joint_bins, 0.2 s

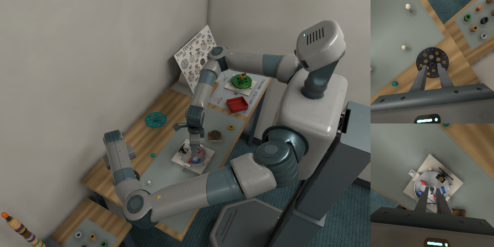R joints 78 13 -105 112 -109 78 73, 450 21 51, 0 0 -100, 49 -87 0, 24. L joints 62 39 -70 82 69 -88 9, 669 296 49, 0 -1 -100, 50 86 0, 34. Torso joints 834. Base. Camera 85 754 1139, 33 -59 -73, -87 -49 -1

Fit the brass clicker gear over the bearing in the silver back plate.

141 130 135 137 142 134 131 47 128 128 128 128 128 128 128 68 129 128 128 128
